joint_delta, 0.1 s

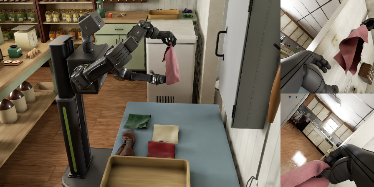R joints 127 26 -91 104 66 -70 72, 534 19 1187, 45 13 -88, 85 25 47, 0, tips 14 36 102, 20 48 104, 5 47 104, -9 36 47, -18 35 43. L joints 11 38 -19 97 155 -40 -40, 501 138 907, -3 -100 5, -87 0 -50, 38, tips 13 -14 105, 20 -64 105, 5 -65 106, -8 -34 56, -18 -33 50. Torso joints 617. Base. Camera 561 -1469 1675, -13 87 -47, 99 13 -3

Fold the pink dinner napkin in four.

R501499500498500500499501t500503499i499499500m500499500r500499500l500500500 L469439529508497522556499t500500500i500500500m500500500r500500500l501500500 B500500500
